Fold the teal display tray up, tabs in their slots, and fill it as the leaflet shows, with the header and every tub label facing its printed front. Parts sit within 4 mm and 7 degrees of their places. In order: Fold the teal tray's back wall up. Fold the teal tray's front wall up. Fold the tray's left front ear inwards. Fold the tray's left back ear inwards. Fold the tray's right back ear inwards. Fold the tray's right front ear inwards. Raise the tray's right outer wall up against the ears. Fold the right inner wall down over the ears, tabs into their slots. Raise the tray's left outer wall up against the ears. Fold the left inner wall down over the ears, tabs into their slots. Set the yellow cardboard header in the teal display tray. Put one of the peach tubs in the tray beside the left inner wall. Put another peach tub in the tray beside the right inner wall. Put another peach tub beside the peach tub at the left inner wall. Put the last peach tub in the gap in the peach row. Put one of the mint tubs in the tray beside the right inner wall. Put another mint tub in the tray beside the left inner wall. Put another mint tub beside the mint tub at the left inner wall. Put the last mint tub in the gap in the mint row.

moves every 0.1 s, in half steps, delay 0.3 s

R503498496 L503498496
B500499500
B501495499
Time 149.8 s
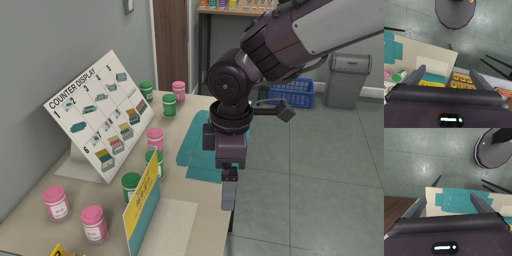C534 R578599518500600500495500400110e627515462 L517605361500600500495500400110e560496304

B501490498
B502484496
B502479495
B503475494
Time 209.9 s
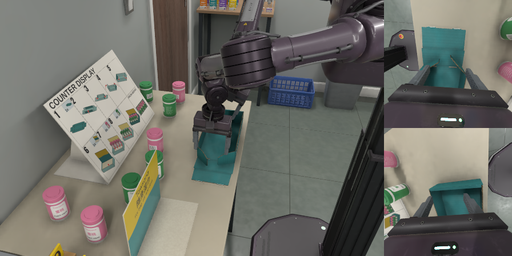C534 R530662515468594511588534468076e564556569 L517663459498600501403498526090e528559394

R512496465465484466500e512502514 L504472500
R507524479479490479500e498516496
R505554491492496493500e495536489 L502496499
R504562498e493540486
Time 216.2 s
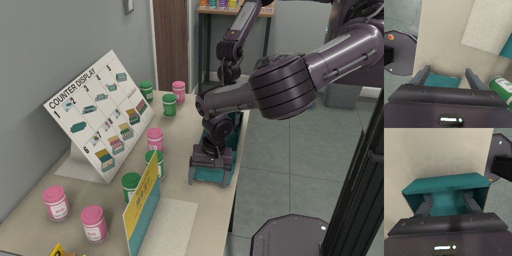C534 R532675507496599484597500477076e566564570 L512672430489599499401489502089e539561373

L505478529505496496500
L507482537
L509488540
L509500545503502501500e483498524
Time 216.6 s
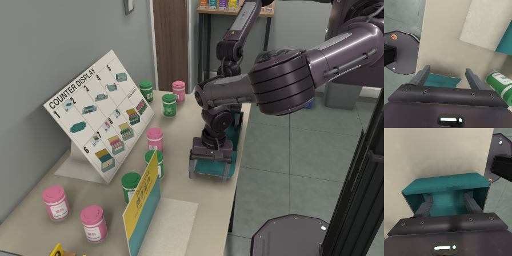C534 R532675507496599484597500477076e567564571 L513666432492600499400492503089e539559374

L509512540501506502500
L505526529501510502500
L503540514501512502500
L501542506500508500500
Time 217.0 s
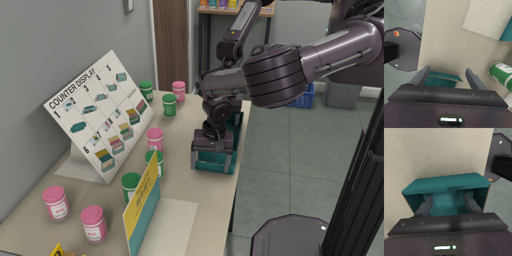C534 R532675507496599483597500477076e567564570 L514666441492600500400492505089e535559379

L500546500500504500500
L498546496
hold
hold
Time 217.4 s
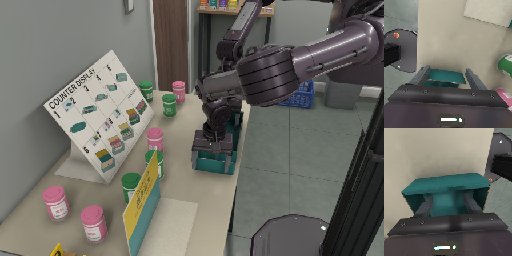C534 R532675507496598483597500477076e566564570 L515670443496600501401496512089e534561382

hold
hold
hold
L499502507
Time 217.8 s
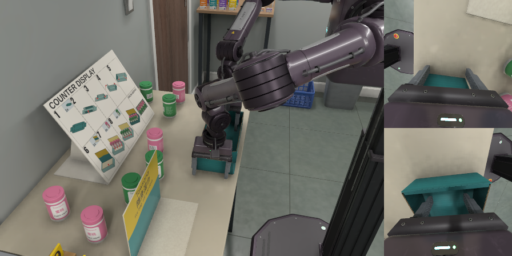C534 R532675507496599483597500477076e566564570 L515675442494600501401494512090e534563383

L503502514
hold
L502500513
L503498512
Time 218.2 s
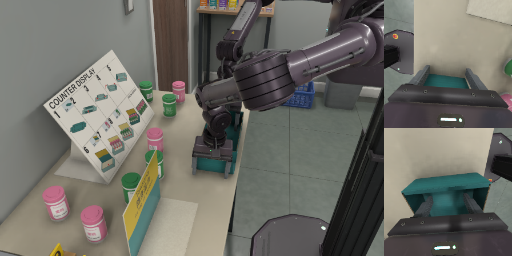C534 R532675507496599484597500477076e566564570 L515675443494600500401494512089e533563383

L503494510
L503486510501496497500
L503478510501492493500
L503476512502486486500
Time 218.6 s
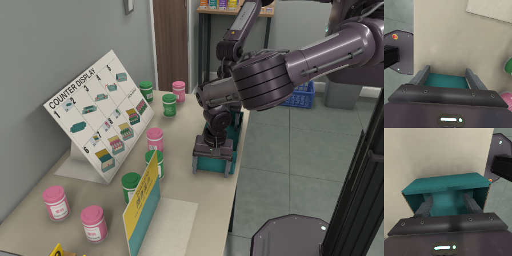C534 R532675507496599484597500477076e566564570 L515675443493600500401493513089e533563384

L504476513502480477500
L507484514502474459500
L508492516502470445500e483510546
L509494522503478452500
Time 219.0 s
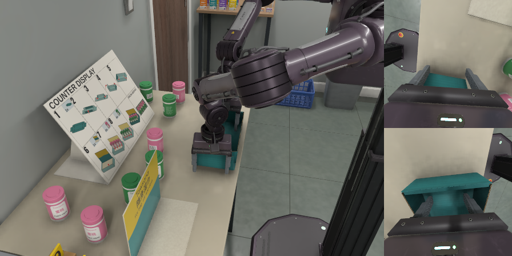C534 R532675507496599484597500477076e566564570 L516671444504600499400504505089e532562385

L508490525505488464500
L504492518504494480500
L502494508
hold
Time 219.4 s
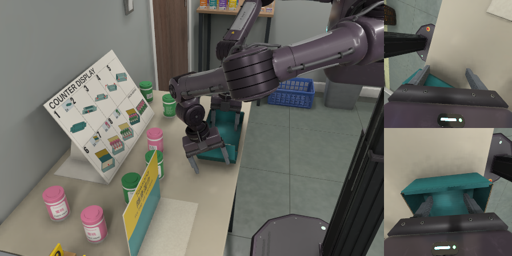C534 R532675507496599483597500477076e566563570 L518669447538593503408538492089e529565395

L500498500
hold
L500494504499500503500
L499482516500500509500
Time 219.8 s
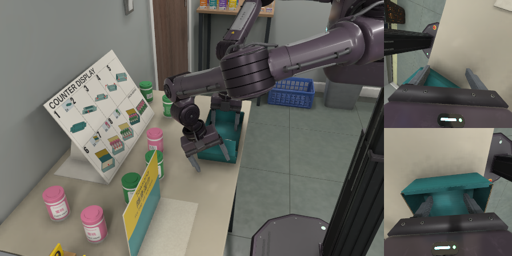C534 R532675507496599483597500477076e567563571 L518669448540592504409540491089e529565396

L501474524499496512500
L505474529497492508500
L510480533500490504500
L510486538501492502500
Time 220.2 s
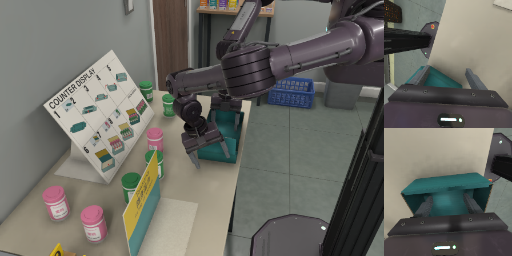C534 R532675507496599483597500477076e566563570 L518665451535594504407535490089e529563394

L510492538500492500500
L510498538498490501500
L509504531498486505500
L507512519498484514500
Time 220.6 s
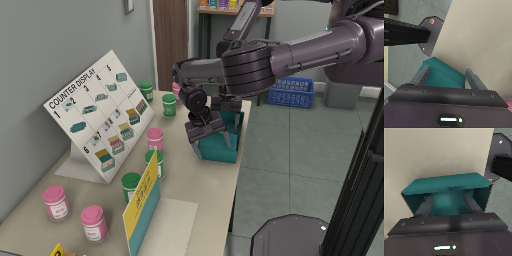C534 R532675507496599483597500477076e566563570 L520662459532594506407533484089e528563396

L504516507496488520500
L499518503494496523500e500500500
L497516499492502529500e496492506
L497514499492506533500
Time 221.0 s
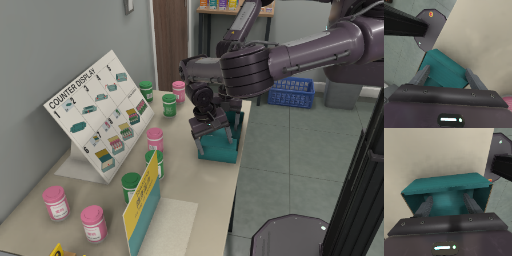C534 R532675507496599483597500477076e566563570 L521664463523597507406524474090e529565396

L497510499494508528500
hold
hold
hold
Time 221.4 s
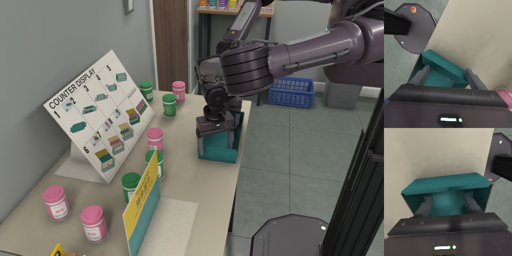C534 R532675507496598483597500477076e566564571 L521667463501600501403502476090e528564397

hold
L500502500
L500504500498500501500
hold
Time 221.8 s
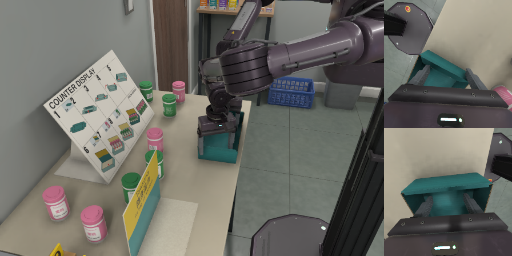C534 R532675507496599483597500477076e567564571 L521667463500600500403501476090e528564398

hold
hold
L496504497496504520500
L494508496492508538500
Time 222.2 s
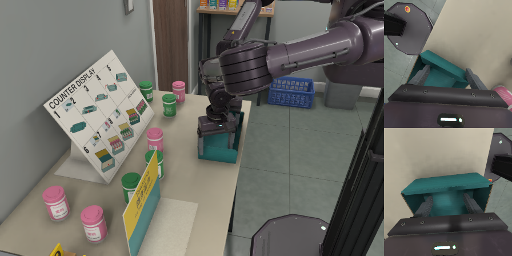C534 R532675507496598483597500477076e567564571 L521667463500600500403500476090e528564398

L494506496493512537500
L495504494495514527500
L495500494496516515500
L496498493496516511500
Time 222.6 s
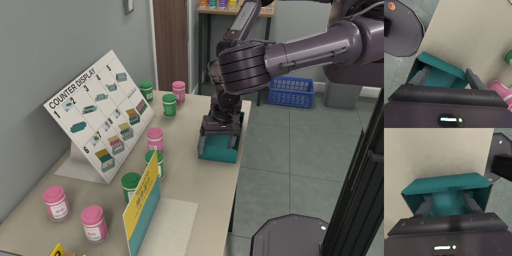C534 R532675507496598483597500477076e567564571 L520669462480598496404480481090e528565400

L498494492497506517500
L503490492496494524500
L505488493494492529500
L505488497494502528500e494506543
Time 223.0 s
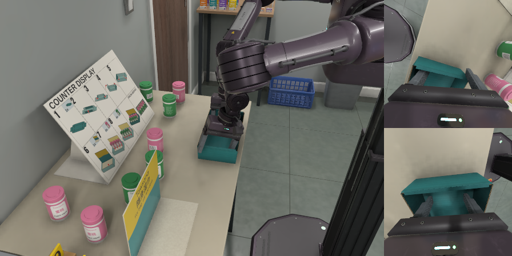C534 R532675507496598483597500476076e567564571 L519668461469595497406468489090e528565400

L503494505497522517500e496490515
L500500509497538504500
L499508503497534495500
L499512498499522489500
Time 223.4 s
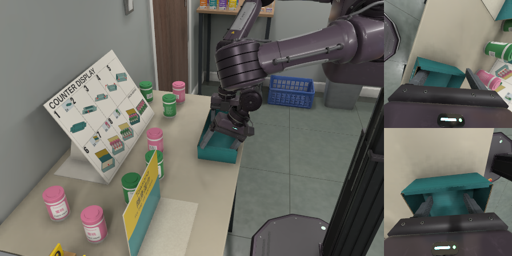C534 R532675507496598483597500476076e567564571 L520666462451587497413451493089e527565406

L499510494499514494500
L498508492498510496500
L498512492496506493500
L496516493496502487500
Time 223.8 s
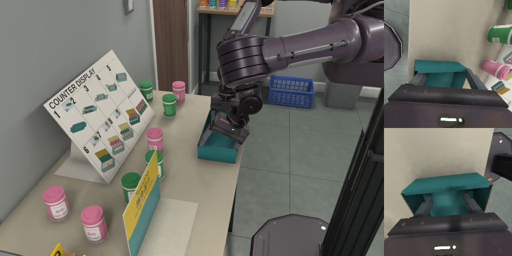C534 R532675507496598483597500476076e567564571 L519667463455589505411455509089e527562401

L496518493495502485500
L496520493496500487500
L496520493
L496520493497498490500
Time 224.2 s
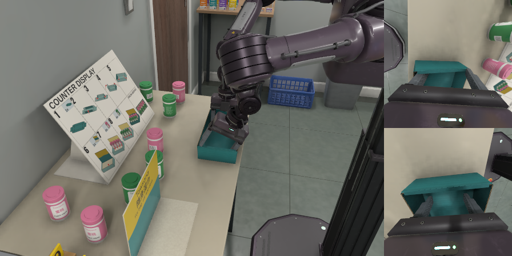C534 R532675507496598483597500476076e566564570 L519667463459591506410458510090e527561399

L497520495497496490500
L498518496496496493500
L499514498497492499500
R506520499 L501510502499490503500
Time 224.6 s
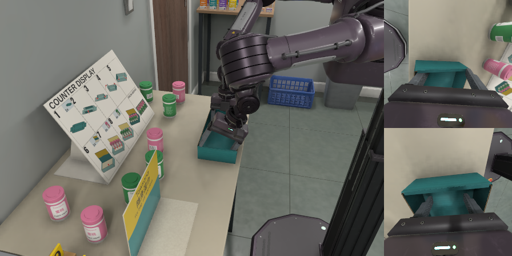C534 R532675507496598483597500476076e566564570 L519667463459591505409459509090e527561400

R504510500 L504500505500490504500
R504494500 L506490508501494502500
R504462500 L508478516500504487500
R504430498e504458513 L507464523498514472487e497462490
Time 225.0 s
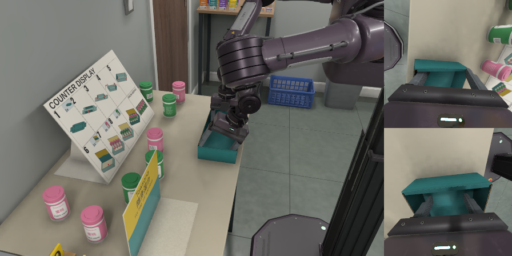C534 R532675507496599483597500476076e567564571 L519667464455589502411455505089e527563404

R506420499e506452513 L511458523494518456500e496458493
R506428499e505460511 L517460521493516450500e498468501
R502458499 L513474514497510466500
R500486500
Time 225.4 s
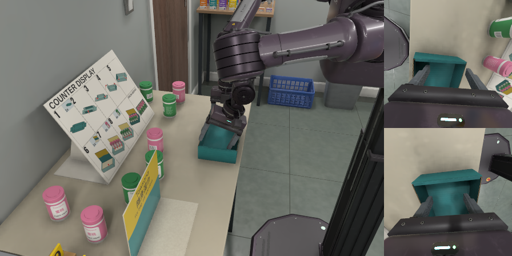C534 R532663507496598483597500476076e568557574 L520661468473596503405473513089e526557403

L502500499
L501500497500500500500
hold
hold
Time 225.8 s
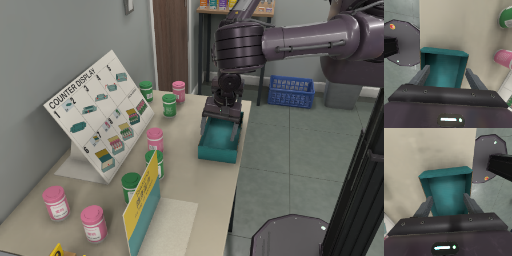C534 R532657507496598483597500476076e569553575 L522657470488599502402488518084e526555403

hold
hold
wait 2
L504498500
hold
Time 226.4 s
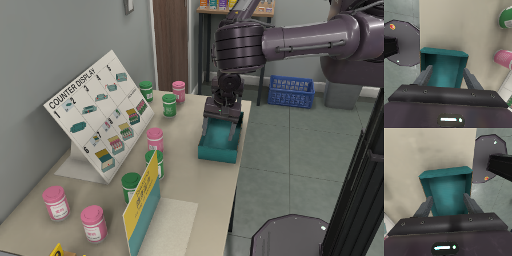C534 R532657507496598483597500476076e569553575 L522657470488599502402488518076e526555403

hold
R502500499
hold
R497498504500496500497 L499498494500500500460
R479494526503482501500 L477488471499500498460
R458490554504468500500 L452476448499500498460
R440488572506456499500 L433466431501500497500
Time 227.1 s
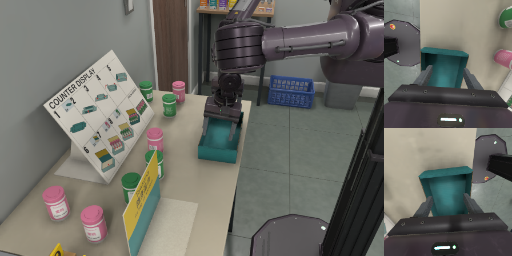C534 R532657507496598483597500477076e569553575 L522657470488599502402488518076e526555402

R431486581509450500500 L423464420500500496469
R430484584509448500500e480470472 L421462416498502496500e522470449
R429484586508448503500e476470465 L421462416498502496500e522472458
R427482587506446504500e477492467 L423460415498500496500e519478466
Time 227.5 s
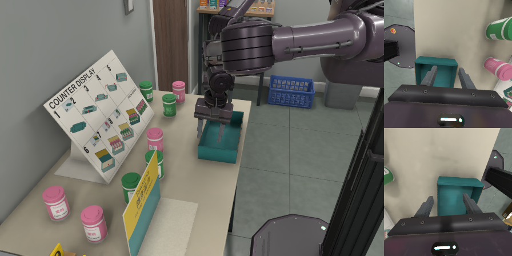C534 R521655520501599486600500504073e568549573 L510652458490599502402490518039e530550389

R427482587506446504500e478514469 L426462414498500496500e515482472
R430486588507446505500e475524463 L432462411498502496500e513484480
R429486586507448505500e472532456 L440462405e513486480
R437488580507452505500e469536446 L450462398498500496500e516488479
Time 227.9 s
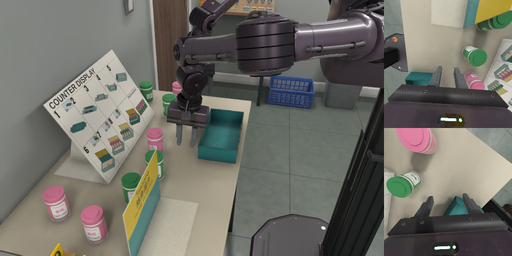C534 R505652538504600492591500542073e563546567 L492644439493600501402493519030e535545380

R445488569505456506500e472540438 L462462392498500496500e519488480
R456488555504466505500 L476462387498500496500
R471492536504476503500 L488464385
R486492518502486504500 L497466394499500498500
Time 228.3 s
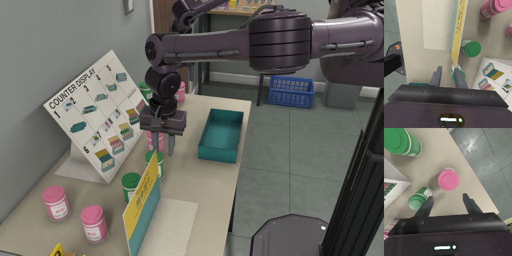C534 R489649557502600498569500573073e558552558 L479635418496600501402496520030e539542374

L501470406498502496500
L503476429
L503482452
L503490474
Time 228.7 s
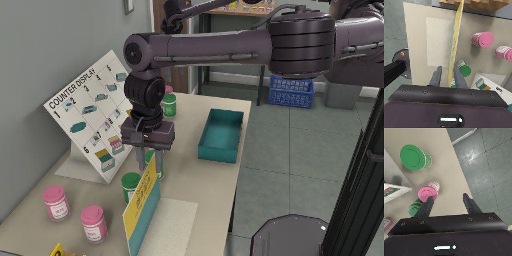C534 R482648563501600500556500583073e555556551 L476628393499600501402499520030e545540367

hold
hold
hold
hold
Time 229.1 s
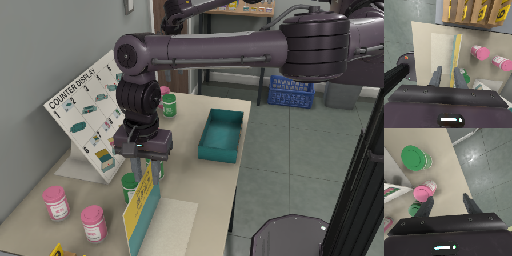C534 R482648563500600500556500583073e555556551 L476625384500600500402499521030e547540365

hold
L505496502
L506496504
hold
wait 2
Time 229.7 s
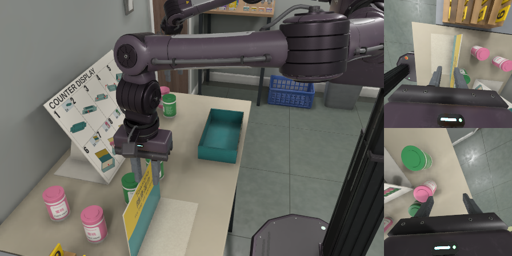C534 R482648563500600500556500583073e555556551 L476625384499600500402499521030e547540365

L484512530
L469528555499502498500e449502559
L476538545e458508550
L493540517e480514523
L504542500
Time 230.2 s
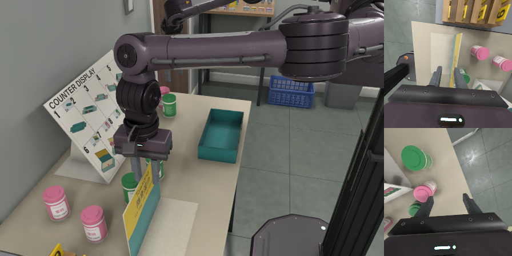C534 R483648563500600500556500583073e555556551 L474627388500600500402500521030e542540370

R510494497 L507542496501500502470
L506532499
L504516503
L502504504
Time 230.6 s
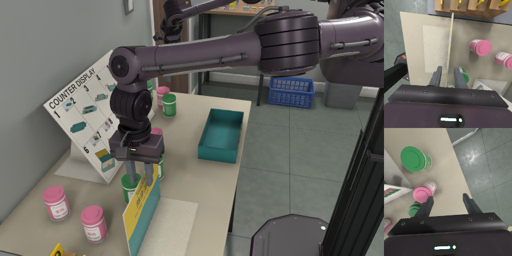C534 R482648563500600500556500583073e555555551 L471637392501600500402501522030e540544373

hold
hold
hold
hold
